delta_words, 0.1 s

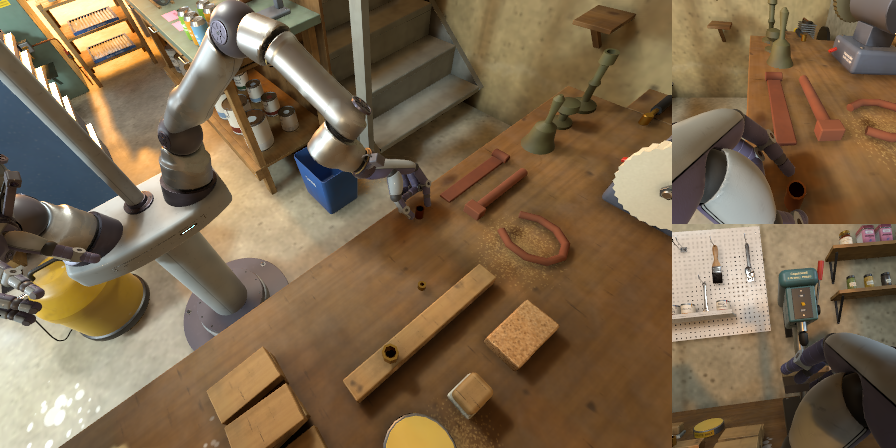R -471 392 225, 85 50 -19, 13 -54 -83, 106, tips 16 -12 136, 28 115 137, 6 116 138, -18 116 134. L 112 587 460, 37 78 -50, -71 -11 -70, 15, tips 17 -25 137, 25 -77 138, 6 -37 98, -11 -31 88. Camera 611, -10 80 59, 99 12 0

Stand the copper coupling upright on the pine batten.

R right 0 L right 2 down 3 near 2 tipaway 0 close 1t500499500i500502500m500501500r500500500
